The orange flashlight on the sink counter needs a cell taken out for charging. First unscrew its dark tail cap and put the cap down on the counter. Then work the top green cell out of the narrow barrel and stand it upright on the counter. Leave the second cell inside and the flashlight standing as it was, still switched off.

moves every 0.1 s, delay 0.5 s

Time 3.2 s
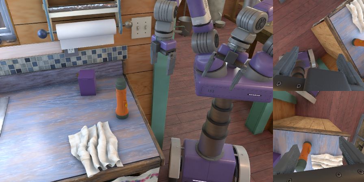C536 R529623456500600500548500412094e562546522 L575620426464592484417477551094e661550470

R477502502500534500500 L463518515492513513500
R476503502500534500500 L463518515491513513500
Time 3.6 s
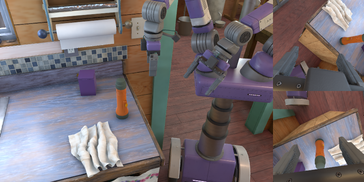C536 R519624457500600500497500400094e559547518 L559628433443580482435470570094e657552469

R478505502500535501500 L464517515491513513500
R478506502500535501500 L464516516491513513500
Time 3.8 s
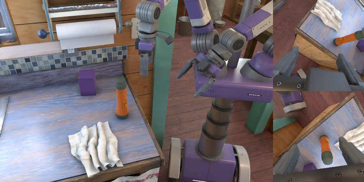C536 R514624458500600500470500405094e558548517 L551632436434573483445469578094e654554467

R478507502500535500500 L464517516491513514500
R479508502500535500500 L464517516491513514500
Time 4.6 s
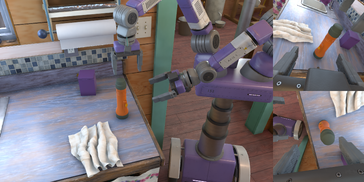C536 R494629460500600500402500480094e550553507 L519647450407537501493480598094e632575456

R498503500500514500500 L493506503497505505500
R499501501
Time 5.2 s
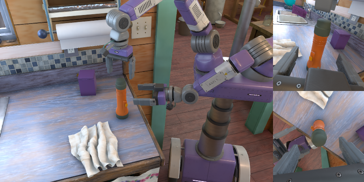C536 R488633460501600500411500546094e547555503 L504656457403514521521499598094e620601450

R499520500 L473505505
R499524500500500500484 L467505506500499500480
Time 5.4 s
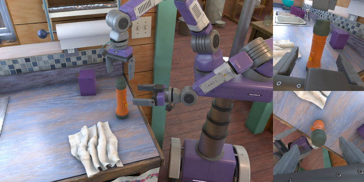C536 R488633460500600500412500548094e546556503 L503657457403514522522500598094e619603450

R500523500 L468506507
R501518500500500500492 L472504506500500500494
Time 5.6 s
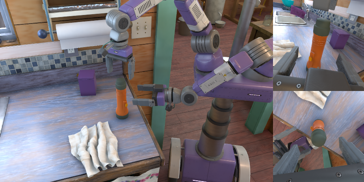C536 R488633460500600500412500548094e546556503 L503657457403514522522500598094e619603450

R501514500 L479503504
R500511500 L486502503
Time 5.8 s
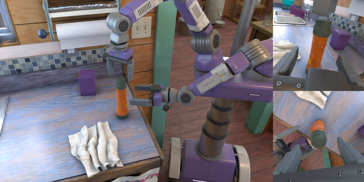C536 R488637460500600500412500548079e546556502 L499657458403514522522500598091e617605452

R500506500 L493501501
L498500500
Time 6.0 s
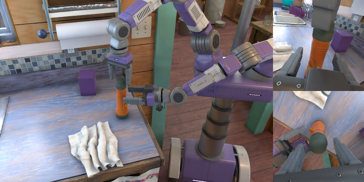C536 R488642460500600500413500548070e545557501 L491659460403514522522499598074e612610456

hold
R500500500500500500460 L500500500500500500460
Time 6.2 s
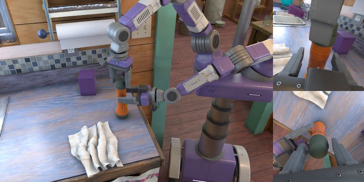C536 R488646460500600500413500548062e544558500 L486660461403514522522499598068e608616461

R500500500500500500460 L500500500499500500460
R500500500500500500460 L500500500499500500460
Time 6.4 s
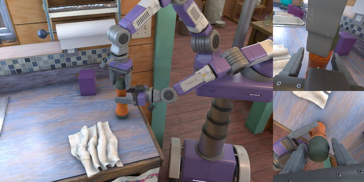C536 R488648460501600500413500548062e544559499 L483660461403514522522499598068e606620465

R500499500500500500460 L500500500500500500460
R500500500500500500460 L500500500500500500460
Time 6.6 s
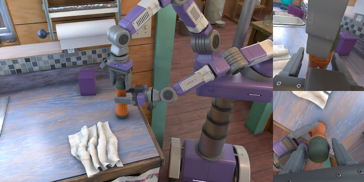C536 R488648460500600500413500548062e543559499 L483660461403514522522499598068e605620465

R500500500500500500490 L500500499500500500490
R500500500500499500490 L500500500500500500490
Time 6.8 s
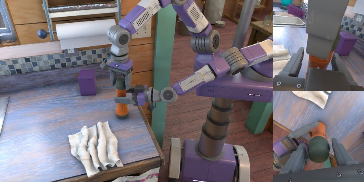C536 R488648460500600500413500548062e543559499 L483660461403514522522500598068e605620465

R500499500500497500490 L500500500500500500490
R500499500500494500500
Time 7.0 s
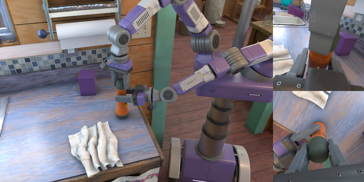C536 R488648460500600500413500548045e543559499 L483660461403514522522500598044e605620465

R500499501500490500500
R500499501500486500500
R500499500500481500500
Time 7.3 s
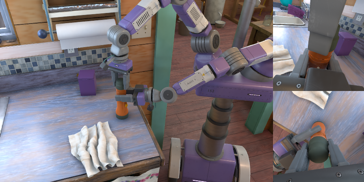C536 R488648460500600500412500548044e543559499 L483660461403514522522500598043e605620465

R500499500500475500500
R500499500500464500500
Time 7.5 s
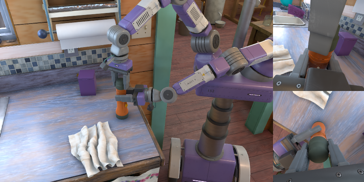C536 R488648460500600500412500547044e543559499 L483660461403514521522500598043e605620465

R501499500500454500500
R501499500500450500500
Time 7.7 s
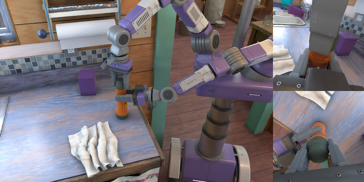C536 R488648460500600500409500541044e543559499 L483660461403514521522500598043e605620465

R500499500500450500500
R500499500500450499500
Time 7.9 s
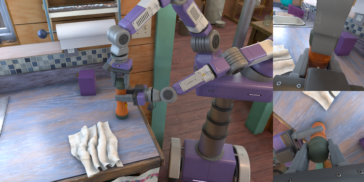C536 R488648460500600500404500528044e543559500 L483660461403514522522500598043e605620465

R500499500500450499500e496502507
R501499500500449500500
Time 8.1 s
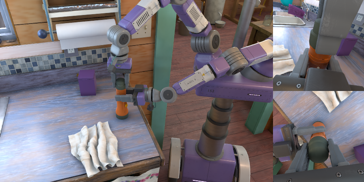C536 R488648460500600500400500503045e543559500 L483660461403514521522500598043e605620465

R501498501500449500500
R501498500500450499500
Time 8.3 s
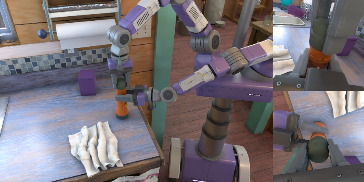C536 R488648460500600500406500466045e543559501 L483660461403514522522500598043e605620465

R500498500500450499500
R500498500500450500500
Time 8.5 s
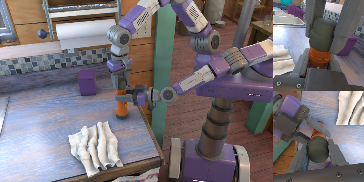C536 R488648460500600500425500433045e542559502 L483660461403514522522500598043e605620465

R501498501500450500500
R501498501500450500500
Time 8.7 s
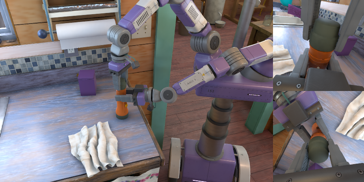C536 R488648460499600500456500410044e541559504 L483660461403514522522500598043e605620465

R500498500501449500500
R500498500501449500500
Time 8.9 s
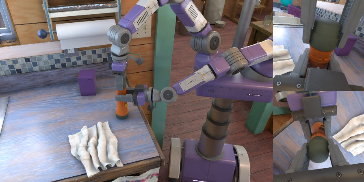C536 R488648460500600500492500400044e541559504 L483660461403514522522500598043e605620465

R500498501500450500500
R501498501500450500500
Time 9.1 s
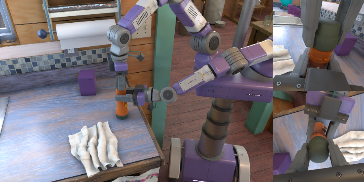C536 R488648460500600500530500405044e540560505 L483660461403514522522500598043e605620465

R501497501500450500500
R501497500501450500500
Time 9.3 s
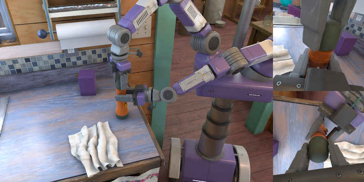C536 R488648460500600499563500422044e540560506 L483660462403514522522500598043e605620465

R500498500501450500500
R500498501500449499500e496503506
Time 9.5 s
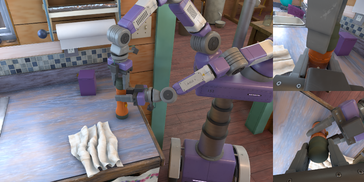C536 R488648460500600500588500452044e540560506 L483660461403514522522500598043e605620465

R500497501500449500500
R500497501500450500500
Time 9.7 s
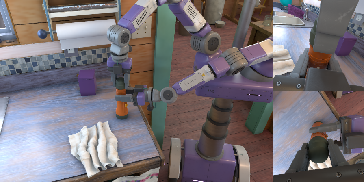C536 R488647460500600499599500488044e539560507 L483660462403514522522500598043e605620465

R501497500500450500500
R501497500500450500500
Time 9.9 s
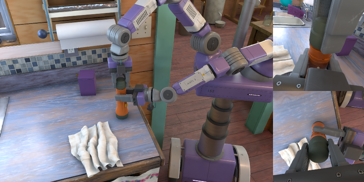C536 R488647460500600500597500525044e539560507 L483660461403514522522500598043e605620465

R500499500500451500500
R500501500500460500500
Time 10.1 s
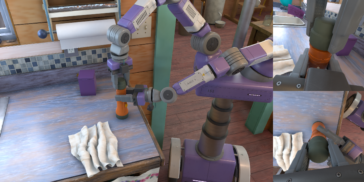C536 R488647460500600500580500560044e538561508 L483660461403514522522500598043e605620465

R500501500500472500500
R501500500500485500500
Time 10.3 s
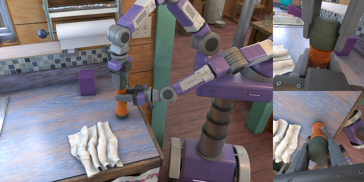C536 R488647460500600500552500585044e538561509 L483660462403514522522500598043e605620465

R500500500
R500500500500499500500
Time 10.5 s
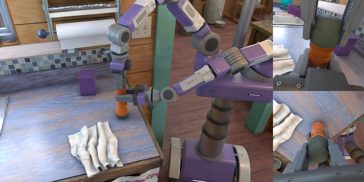C536 R488646460500600500517500599045e537561510 L483660461403514522522500598043e605620465

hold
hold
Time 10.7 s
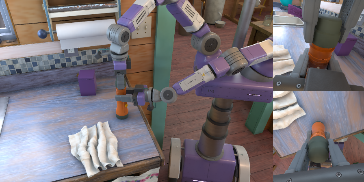C536 R488646460500600500485500599045e537562511 L483660461403514522522500598043e605620465

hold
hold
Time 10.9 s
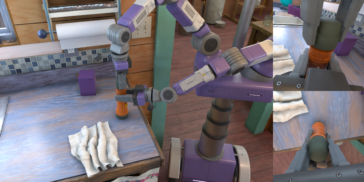C536 R488646460500600500473500596046e537562511 L483660461403514522522500598043e605620465

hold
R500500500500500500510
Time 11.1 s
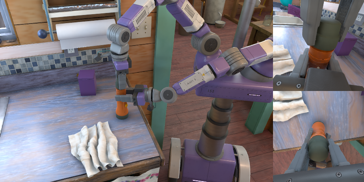C536 R488646460500600500472500596046e537562511 L483660461403514522522500598043e605620465

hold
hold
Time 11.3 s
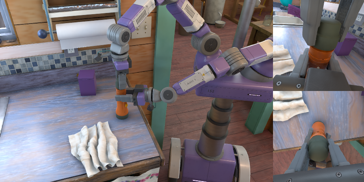C536 R488646460500600500472500596046e537562511 L483660461403514522522500598043e605620465

hold
hold
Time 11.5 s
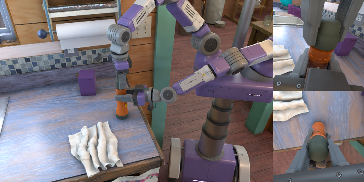C536 R488646460500600500472500596044e537562511 L483660461403514522522500598043e605620465

hold
R500501500
R500503500
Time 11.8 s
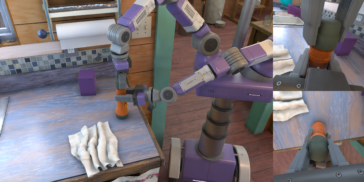C536 R488646460500600500472500596048e537562511 L483660461403514522522500598043e605620465

R500504500500500500460
R500502500500500500460
R500500500500500500460
R500500500500500500460
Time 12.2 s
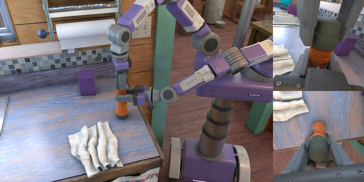C536 R488646460500600500472500596054e537562511 L483660461403514522522500598043e605620465

R500500500500500500490
R500500500500500500490
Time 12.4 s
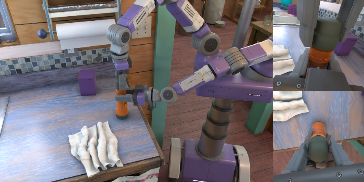C536 R488647460500600500472500596054e536562511 L483660461403514522522500598043e605620465

R500499500500500500490
R500497500
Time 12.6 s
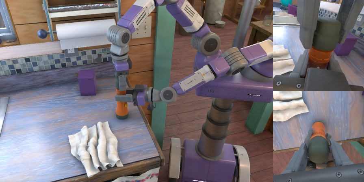C536 R488648460500600500472500596047e536562511 L483660461403514522522500598043e605620465

R500495500
R500494500
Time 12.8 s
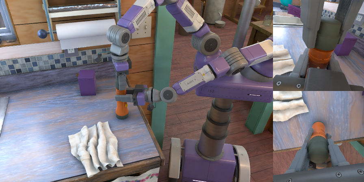C536 R488648460500600500472500596044e536562511 L483660461403514522522500598043e605620465

R500495500
hold
hold
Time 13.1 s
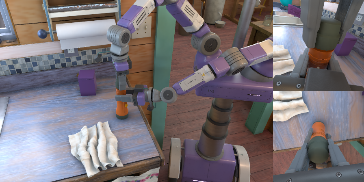C536 R488647460500600500472500596044e536562511 L483660461403514522522500598043e605620465

hold
R500493500
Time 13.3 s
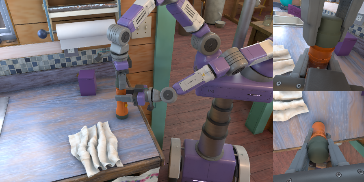C536 R488646460500600500472500596044e537562511 L483660461403514522522500598043e605620465

R500486500
R500483500
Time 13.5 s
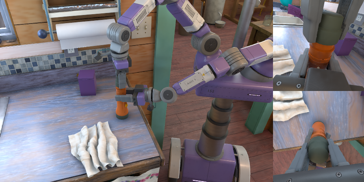C536 R488645460500600500472500596044e537562511 L483660461403514522522500598043e605620465

R500484500
R500490500
hold
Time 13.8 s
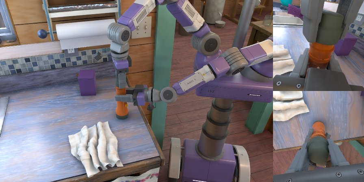C536 R488645460500600500472500596044e537562511 L483660461403514522522500598043e605620465

hold
hold
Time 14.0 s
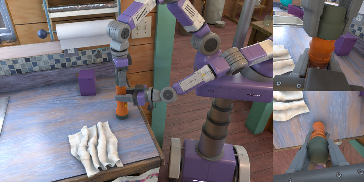C536 R488642460500600500472500596044e538561511 L483660461403514522522500598043e605620465

R504500493500504500500
R508501485500509500500
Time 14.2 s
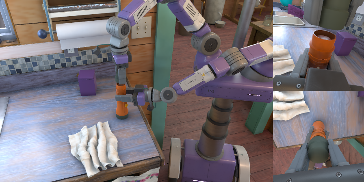C536 R488639460500600500472500596044e539560511 L483660461403514522522500598043e605620465

R514501474501513500500 L500499499
R518501465500517500500 L500498500501500500500
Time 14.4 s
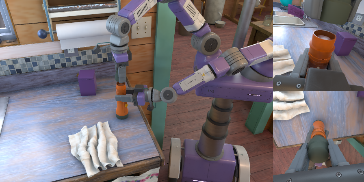C536 R488638460500600500472500596044e539560511 L483660461403514522522500598043e605620465

R522502459500518500500 L500496500503500500500
R524504457500518500500e494510479 L500494500507500499500
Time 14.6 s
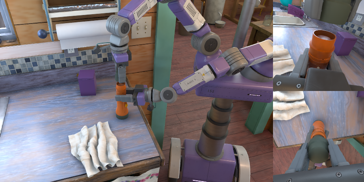C536 R488638460500600500473500596044e539560511 L483660461403514522522500598043e605620465

R524510457500519500500 L500492501510500498500
R522518460499519500500 L500492502513500498500
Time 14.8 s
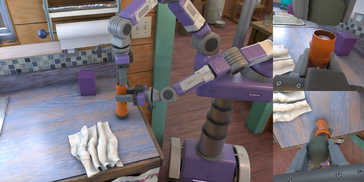C536 R490638456500600500481500598044e539560510 L483660461403514522522500598043e605620465

R518530467499519500500 L501491503514500497500
R513540476500519500500 L501491504514500497500
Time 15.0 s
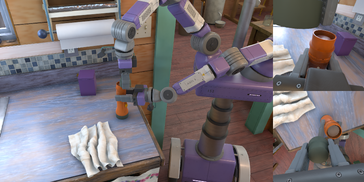C536 R494638447500600500494500600044e538561507 L483660461403514522522499598043e605620465

R509547485500518500500 L501492506514500497500
R505550492500518501500 L501495508514501497500
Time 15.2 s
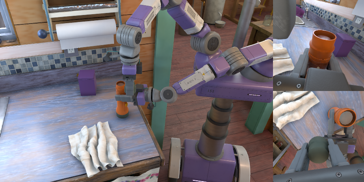C536 R500640438500600500508500600044e537563502 L483659461404514523522493597043e605620465

R503551496499519500500 L501495508514501498500
R502550497499518500500 L501496508514500497500
